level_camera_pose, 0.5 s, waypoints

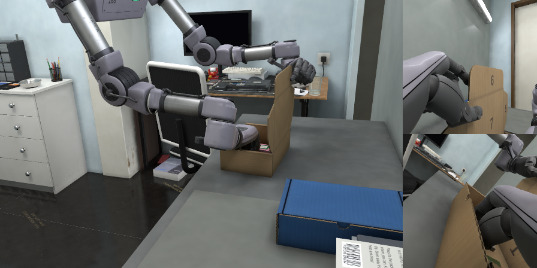R 111 437 1015, 24 87 42, 43 -49 76, 0, tips 15 42 124, 21 55 127, 5 50 125, -11 51 122, -29 52 109. L 258 238 1059, -44 44 -78, -41 67 61, 17, tips 15 -25 124, 22 -69 126, 5 -44 74, -11 -40 66, -27 -38 60. Base. Camera 1297, -2 34 94, 100 5 0
R528609504524587542543451576000t500500500i500500500m500500500r500500500l500500500 L565559515456544422459567561017t500500500i500500500m500500500r500500500l500500500 B500500500

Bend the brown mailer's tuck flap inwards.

R527613505524588540544453577000t500502499i500492497m500499499 L562559516460543419491586550017r500500501l500500501
